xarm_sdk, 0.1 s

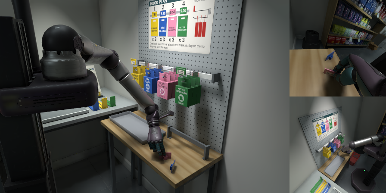R 459 73 33, 18 -22 -96, -47 -88 11, 0, tips 15 40 124, 24 52 126, 7 54 125, -10 40 64, -21 39 57. Base. Camera 84 -668 606, 34 89 -31, 93 -35 0
arm.set_servo_cartesian([458.8, 72.8, 33.1, 173.2, -15.1, -26.2])
arm.set_gripper_position(0)
arm.move_thumb(15.2, 39.8, 123.8)
arm.move_index(24.2, 52.0, 125.7)
arm.move_middle(6.7, 54.0, 124.8)
arm.move_ring(-9.6, 40.1, 63.8)
arm.move_little(-21.0, 39.2, 56.8)
base.move(0.0, 0.0, 0.0)

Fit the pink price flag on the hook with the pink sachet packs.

arm.set_servo_cartesian([458.7, 72.8, 33.2, 173.2, -15.1, -26.2])
arm.move_thumb(16.2, 49.8, 120.8)
arm.move_index(22.8, 46.6, 123.8)
arm.move_middle(6.3, 49.9, 122.8)
arm.move_ring(-9.6, 40.1, 60.8)
arm.move_little(-20.5, 40.4, 54.8)
base.move(-0.1, 0.1, 0.0)
